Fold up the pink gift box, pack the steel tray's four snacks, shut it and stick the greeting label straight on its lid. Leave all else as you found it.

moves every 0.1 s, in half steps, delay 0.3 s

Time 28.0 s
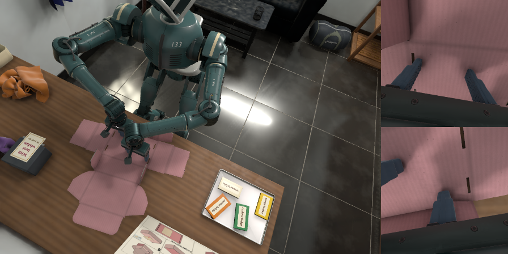C560 R445740370500600499404500529000e395665421 L466741346500600499409500541080e537681368

R436504477e479504516
R427502491
R431492511
R440478525
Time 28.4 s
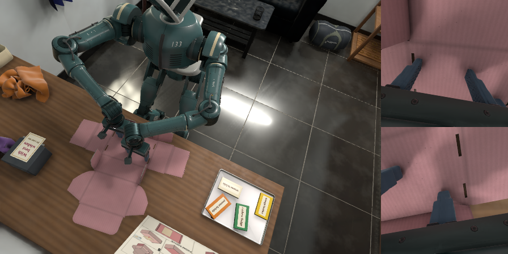C560 R441740367500600499404500529000e394665421 L466741346500600499409500541080e537681368

R461450521
R484424507
R498416498
R503424492
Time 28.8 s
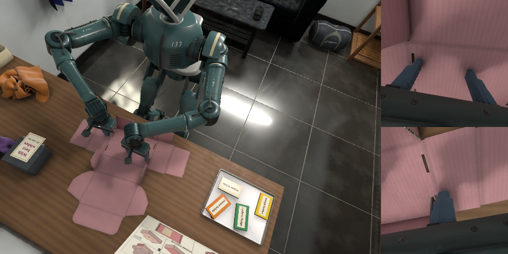C560 R426737369500600499404500529000e386664429 L466741346500600499409500541080e537681368

R501456492
hold
R500504496
R500504496
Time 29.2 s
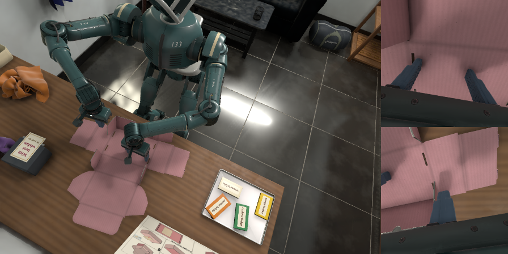C560 R425719370500600499404500529000e385657433 L466741346500600499409500541080e537681368

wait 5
R505504484502500500515 L506502502502500500503
R512504471502500500530 L508464501502496500489
R516500471 L510428503500492502500
R516496475498500500533 L513412509500490502473
